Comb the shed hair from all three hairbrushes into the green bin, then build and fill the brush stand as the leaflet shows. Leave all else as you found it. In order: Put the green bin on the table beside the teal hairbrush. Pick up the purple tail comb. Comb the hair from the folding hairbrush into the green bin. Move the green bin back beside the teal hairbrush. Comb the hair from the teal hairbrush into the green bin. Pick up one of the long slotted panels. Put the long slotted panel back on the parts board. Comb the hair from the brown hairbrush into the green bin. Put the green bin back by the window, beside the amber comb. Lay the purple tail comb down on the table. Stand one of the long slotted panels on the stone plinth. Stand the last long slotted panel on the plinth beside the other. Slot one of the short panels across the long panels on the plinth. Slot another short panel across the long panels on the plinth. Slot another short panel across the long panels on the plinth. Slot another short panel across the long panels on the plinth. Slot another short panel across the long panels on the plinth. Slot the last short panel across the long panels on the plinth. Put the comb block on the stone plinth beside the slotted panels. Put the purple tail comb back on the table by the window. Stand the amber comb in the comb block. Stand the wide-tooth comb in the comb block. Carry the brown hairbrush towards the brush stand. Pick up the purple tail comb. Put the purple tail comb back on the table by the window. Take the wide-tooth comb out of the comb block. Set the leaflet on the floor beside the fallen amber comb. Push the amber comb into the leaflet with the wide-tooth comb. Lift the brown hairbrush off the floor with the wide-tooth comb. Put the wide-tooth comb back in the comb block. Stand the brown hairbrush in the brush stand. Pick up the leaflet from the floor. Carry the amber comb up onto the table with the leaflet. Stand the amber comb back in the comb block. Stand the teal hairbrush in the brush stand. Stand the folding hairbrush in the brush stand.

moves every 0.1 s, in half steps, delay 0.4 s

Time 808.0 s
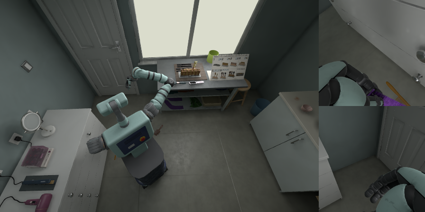C555 R418724460468580449445528579026t512520605i518558605m504559606e513714461 L330897394479590539512463592000t513465605i518455605m503454605e351791357

L504492501 B485469503
B482462504
B479456505
B476451506
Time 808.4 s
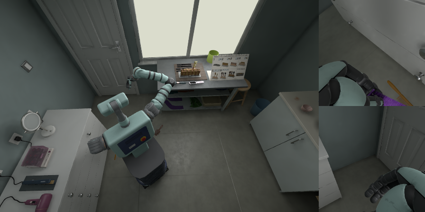C555 R420724460468580449445528579026t512520605i518558605m504559606e517713461 L333898394479590539511463592000t513465605i518455605m503454605e354791357

B474446507
B472442507
B471440507
B470438507
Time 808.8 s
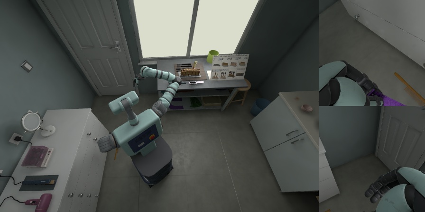C555 R437724463469580449444528578026t512520605i518558605m504559606e533713465 L350897396478590538510463592000t513465605i518455605m503454605e372791360

B470437507
B470438507
B471440507
B473443506
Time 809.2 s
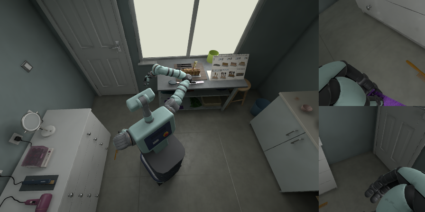C555 R462724468470580448442528577026t512520605i518558605m504559606e557713472 L377897399477590538509463593000t513465605i518455605m503454605e399791363

B475447506
B477452506
B479457505
R496496495 B482464504
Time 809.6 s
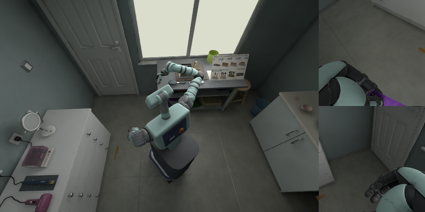C555 R489724474471580447441528575026t512520605i518558605m504559606e584713480 L405897403476590537507463593000t513465605i518455605m503454605e428791368

B486471503
B489478502
B493486502
B498494501
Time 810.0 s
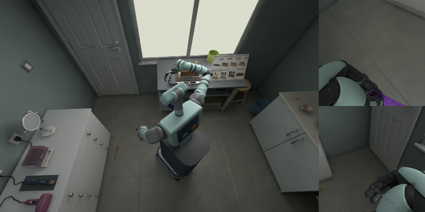C555 R511724479472580447439528574026t512520605i518558605m504559606e605713487 L428897407476590537505463593000t513465605i518455605m503454605e452791372

B502494500
Lt502489496m500503499 B506487501
B511477502
B515468502
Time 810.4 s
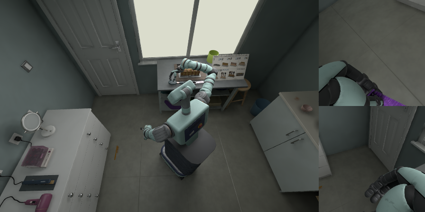C555 R521724481472580447439528574026t512520605i518558605m504559606e615714490 L439897408475590537504463593000t513465605i518455605m503454605e462791374

B519459502
B523452503
B525446504
B526443504
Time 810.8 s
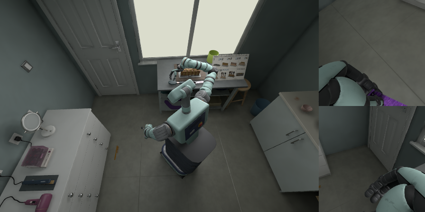C555 R522724485473580447439528574026t512520605i518558605m504559606e618714496 L441897413476590537504463593000t513465605i518455605m503454605e465791379

B527441503
B528441503
B527442503
B525446503
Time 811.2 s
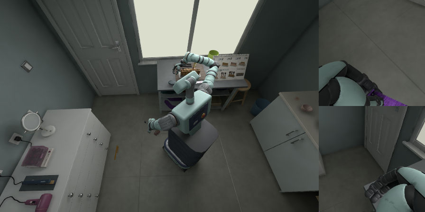C555 R530724504473580447438528573026t512520605i518558605m504559606e626714517 L449897430475590537503463593000t513465605i518455605m503454605e475791399

B522452503
B519458503
B515466502
B511476501
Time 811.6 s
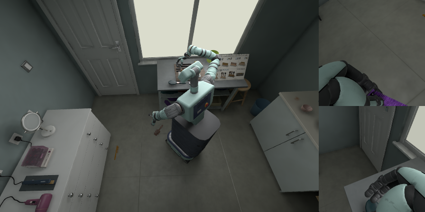C555 R542724533473580446437528573026t512520605i518558605m504559606e636713544 L461897458475590536502463593000t513465605i518455605m503454605e486791424

B506487501
hold
hold
hold
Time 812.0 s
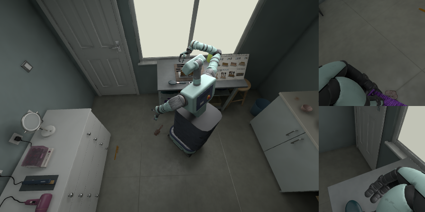C555 R549724552474580446437528572026t512520605i518558605m504559606e643713563 L469897476474590536501463593000t513465605i518455605m503454605e494791442

Lt500489496m501504498
hold
hold
hold
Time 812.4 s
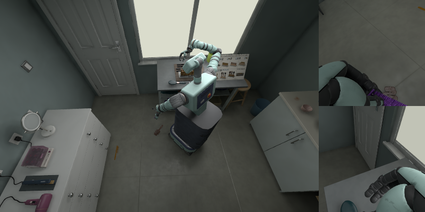C555 R550724554474580446437528572026t512520605i518558605m504559606e645713567 L471897479474590536501463593000t513465605i518455605m503454605e496791445

hold
R492504501505504497500 L493492496505500504500
R483516511509508492500 L484488494510500506500
R469530521516516487500 L472482490518500510500
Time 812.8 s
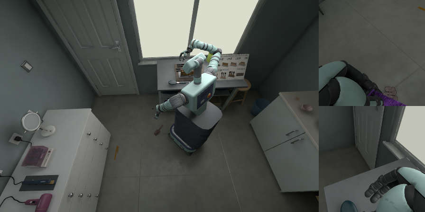C555 R550724555474580446437528572026t512520605i518558605m504559606e645713566 L471897479474590536501463593000t513465605i518455605m504454605e496791445

R457542526523522485500 L463478487524500515500
R450548531527524481500 L456474487529500519500
R448550534528526479500 L453472484531500519500
R445552534531526479500 L452472486531500519500
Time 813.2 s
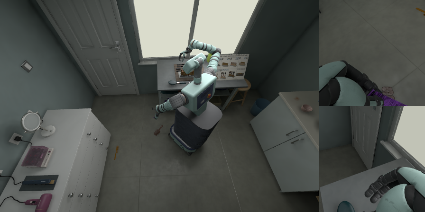C555 R549725555474582448438527574026t512520605i518558605m504559606e642714568 L469896479472588538502461592000t513465605i518455605m504454605e493790442

R448552534531526482500 L453472487530500520500
R454546529527524484500 L453472487530500520500
R464536524523520485500 L451472487531500519500
R477522515515512492500 L452474486533500520500
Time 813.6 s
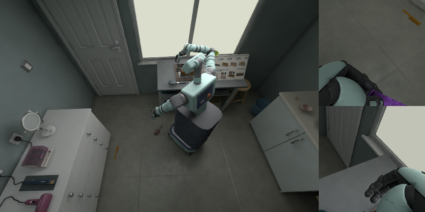C555 R538737564480593469457520588026t512520605i518559605m504559606e627715573 L459891477461574555508443582000t513465605i518455605m504454605e482788429

R489510507508506496500 L453472487532502521500
R499502502 L457468492529504522500
L463466497527506520500t502489496
R503498500 L474460506524512518500
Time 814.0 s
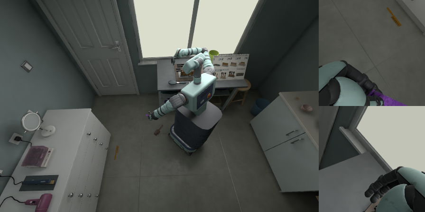C555 R528748572490599490475507597026t512520605i518559605m504559606e610716574 L448885475452553570517428567000t513465605i518455605m504454605e479786419

L485450518521520515500
L491444529518526515500
L497442534518528515500
L500440534518528515500
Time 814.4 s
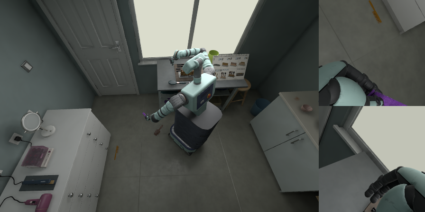C555 R526750573491599493478504597026t512520605i518559605m504559606e607716574 L438878474448529580531419550000t513465605i518455605m504454605e479786413

L500440534517528517500
L499440536516530516500
L497440537517530514500
L496440536518530515500
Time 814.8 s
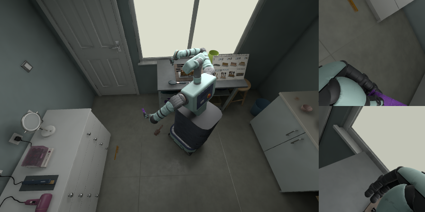C555 R526750573491599493478504597026t512520605i518559605m504559606e607716574 L436866480461512591547417531000t513465605i518455605m504454605e476783408

L499440536517528517500
L500438534516526519500
L504440529514524520500
L508440525515518526500
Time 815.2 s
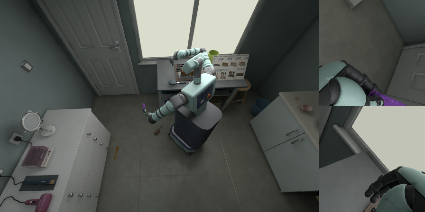C555 R526750573491599494478504597026t512520605i518559605m504559606e607716574 L436853488481497598560421509000t513465605i518455605m504454605e472779407

L513442519514512530500
L514442517513510532500
L514442517514510533500
L516444516515510531500
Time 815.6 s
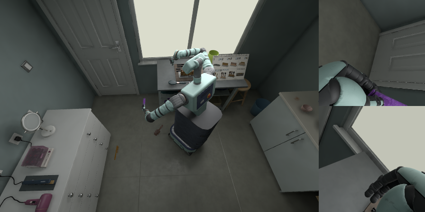C555 R526750573491599493478504597026t512520605i518559605m504559606e607716574 L437840496502484599570430488000t513465605i518455605m504454605e468774408

L516444516515508531500e492494509
L516444516514508533500e492492512
L516442516514508533500
L514442514514508533500
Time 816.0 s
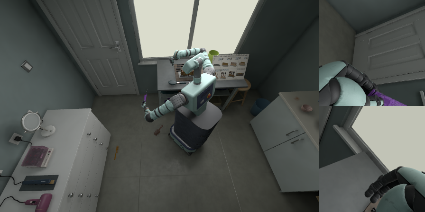C555 R526750573491599494478504597026t512520605i518559605m504559606e607716574 L440828500515477596583450475000t513465605i518455605m504454605e467773407

L514448514514508530500
L509466511509506518500
L503486503
hold
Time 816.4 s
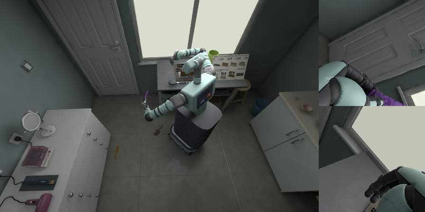C555 R526750573491599493478504597026t512520605i518559605m504559606e607716574 L443816504527472592590474466000t513465605i518455605m504454605e465771408

hold
hold
hold
R503498500 L503496500
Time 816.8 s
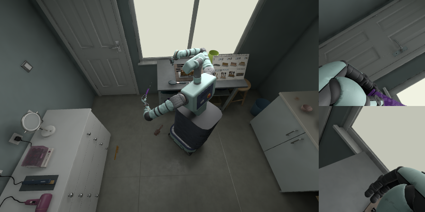C555 R526750573491599493478504597026t512520605i518559605m504559606e607716574 L445809506535471589591489461000t513465605i518455605m504454605e464770409

R504498501 L504496501
hold
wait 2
L508474506506504515500
L512450513511508530500
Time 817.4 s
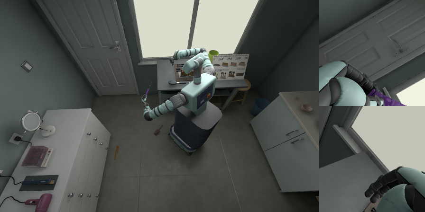C555 R527750573491599493478504597026t512520605i518559605m504559606e607716574 L445809506535471589591489461000t513465605i518455605m504454605e464770409

L516442516514508533500
L516440516513508532500
L516440516513508532500
L514442517514510533500
L514442517514510533500
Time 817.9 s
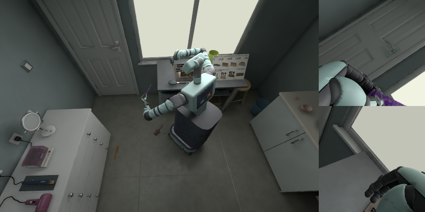C555 R527750573491599494478504597026t512520605i518559605m504559606e607716574 L447804508540472587591501458000t513465605i518455605m504454605e463769410

L516440516514508533500
L516440516514508533500
L516442516513508532500
L516440516513510532500
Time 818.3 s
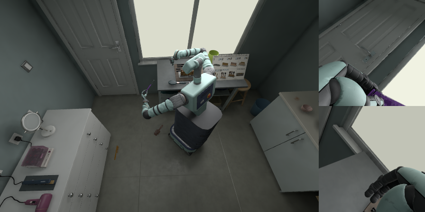C555 R527750573491599494478504597026t512520605i518559605m504559606e607716574 L450792511552475581585527454000t513465605i518455605m504454605e461765412

L516440516513510532500
L516442516514508533500
L517442517514508533500
L517440517513510532500
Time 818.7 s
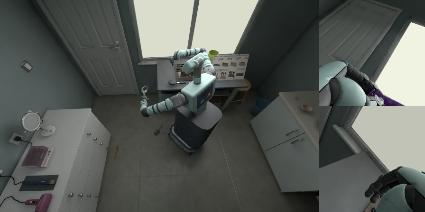C555 R527750573491599494478504597026t512520605i518559605m504559606e607716574 L454780515563482576572551453000t513465605i518455605m504454605e458760415

L516440516513510532500
L517440514513508532500
L520444517511508530500e488462527
L526454522505508522500
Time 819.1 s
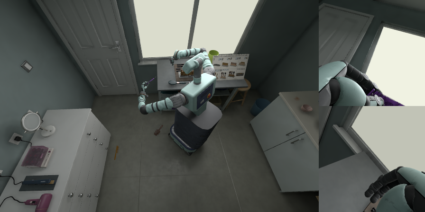C555 R527750573491599494478504597026t512520605i518559605m504559606e607716574 L457768519571491570554572455000t513465605i518455605m504454605e455754419

L532468530494508513500
L541486538483510501500
L550500543474510491500
L553506545469508487500
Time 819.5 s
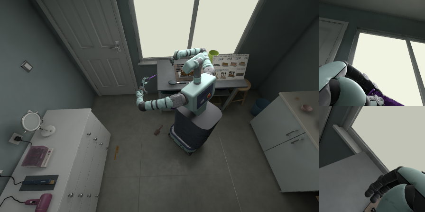C555 R527750573491599494478504597026t512520605i518559605m504559606e607716574 L461756522576502565532586459000t513465605i518455605m504454605e453746423

L555506546469506487500
L555508546468508486500
L555510546468508486500
L555508546468506486500
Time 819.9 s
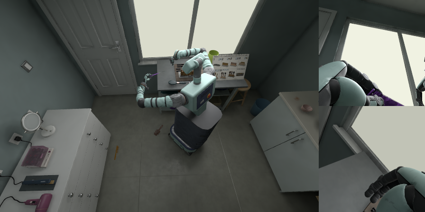C555 R527750573491599494478504597026t512520605i518559605m504559606e607716574 L469754530581511558527581448000t513465605i518455605m504454605e452741429

L555508549468506486500
L555510549466508487500
L555510546468508489500
L555508546469508487500
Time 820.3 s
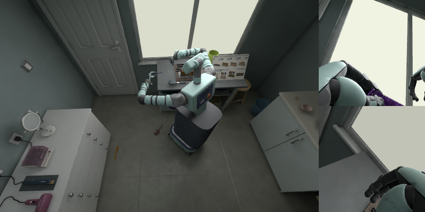C555 R527750573491599494478504597026t512520605i518559605m504559606e607716574 L481756541585515550531563429000t513465605i518455605m504454605e453739436

L555508546468508486500
L554508548468506486500
L554508548469506487500
L552508544471506488500
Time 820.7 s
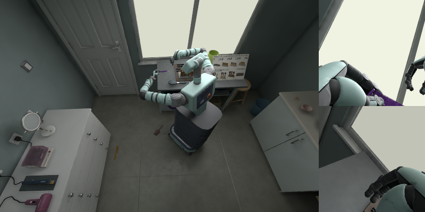C555 R527750573491599494478504597026t512520605i518559605m504559606e607716574 L493759552590516540531540414000t513465605i518455605m504454605e455736447

L547508540472506490500
L536504528478504492500
L524502518485502496500
L512498508
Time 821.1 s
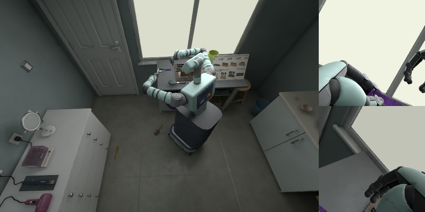C555 R527750573491599494478504597026t512520605i518559605m504559606e607716574 L505762562594514531529515405000t513465605i518455605m504454605e462731461

hold
L501496496500500500500
hold
hold
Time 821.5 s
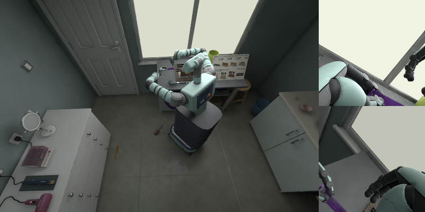C555 R527750573491599493478504597026t512520605i518559605m504559606e607716574 L513764570596513525525497403000t513465605i518455605m504454605e468728470

hold
L500496497
hold
R498496496 Lt502490496i499508496
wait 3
R500504497498500499500
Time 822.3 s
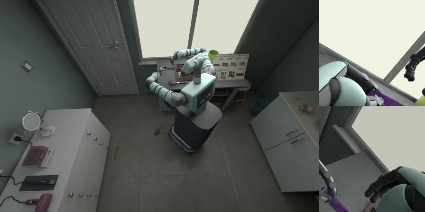C555 R527750573491599493478504597026t512520605i518559605m504559606e608716574 L514764570596513525525496403000t513465605i518455605m504454605e469727471

R498512499497498500500
R498524499494498500500e499532502
R496534499494498500500
R494536498494498500500
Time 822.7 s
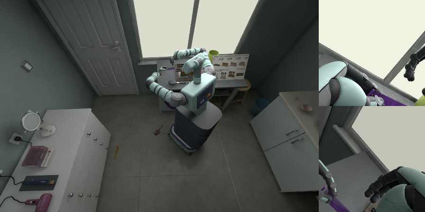C555 R527750573491599493478504597026t512520605i518559605m504559606e607716574 L514764570596513525525496403000t513465605i517455605m504454605e469727471

R497536495
R497530495
R500526494
R500518494
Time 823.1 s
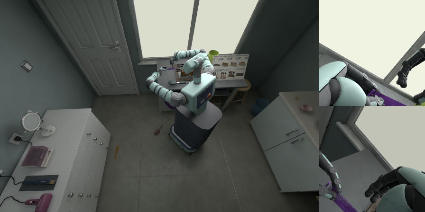C555 R526755573491599490476508597026t512520605i518559605m504559606e607721574 L514764570596513525525496403000t513465605i517455605m504454605e469727471

R500510494
hold
R500498497
hold
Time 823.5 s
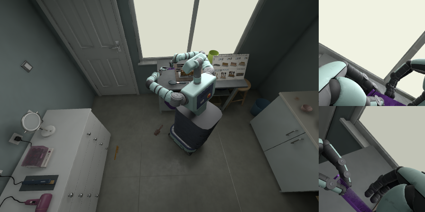C555 R525763573491599488476509597026t512520605i518559605m504559606e607726574 L514764570596513525525496403000t513465605i517455605m504454605e469727471

hold
Rt500505500i500497500m499496500
Rt500507500i500495500m499494500
Rt500507500i500494500m500494500
Rt500507500i500494500m500494500
Rt500506500i500494500m500494500
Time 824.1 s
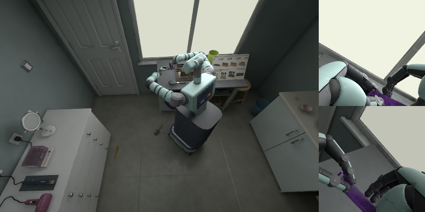C555 R525765572491599488476509597026t512520605i518559605m504559606e607727574 L514764570596513525525496403000t513465605i517455605m504454605e469727471

Rt500506500i500494500m500494500
Rt500506500i500494500m500494500
Rt500506499i500494499m500494499
Rt500503499i500497499m500498499
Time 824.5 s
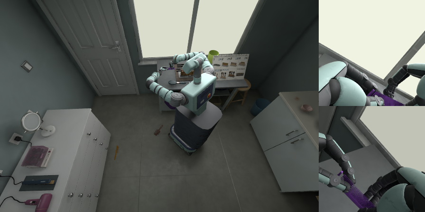C555 R525765572491599488476509597012t512527605i518552606m503552606e607727574 L514764570596513525525496403000t513465605i517455605m504454605e469727471

Rt501507497i499497498m500498498
Rt501511496i499495498m500497498
Rt501512495i499494497
Rt501511496
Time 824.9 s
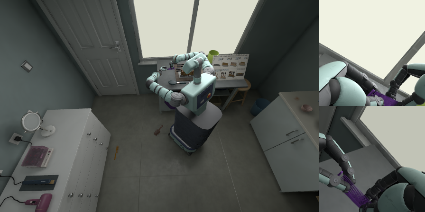C555 R525765573491599488476509597001t513533605i518547606m503546606e607727574 L514764570596513525525496403000t513465605i517455605m504454605e469727471

Rm501496498
hold
hold
Lt501495499i500504499m500502499
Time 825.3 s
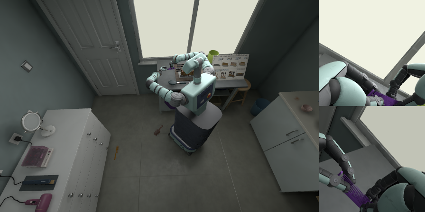C555 R525765572491599488476509597000t512534604i518545605m503546605e607727574 L514764570596513525525496403000t513465605i517455605m504454605e469727471

Lt501500500i500500501m500501500
Lt500501500i500499500m500499500
Lt500501500i500499500m500498500
Lt500502500i500498499m500497500
Lt500503500i500497500m500497500
